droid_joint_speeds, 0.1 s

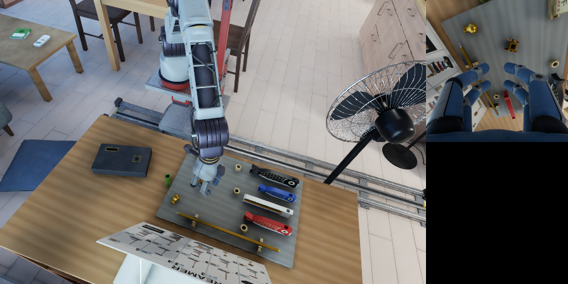R joints -31 39 87 2 53 -132, 848 328 135, 0 4 -100, -95 31 1, 24, tips 18 -20 146, 18 20 146, -18 20 146, -18 -20 147. Torso joints 331. Base. Camera 1245 403 854, -62 -12 -78, -30 95 9

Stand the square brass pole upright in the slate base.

[-0.18, 0.56, -0.91, -0.03, 0.33, -0.18, 0.81, 0.000, 0.000, 0.000, 0.000, 0.000, 0.000, 0.000, 0.000, 0.000, 0.000, 0.000, 0.000, 0.000, 0.000, 0.000, 0.00]
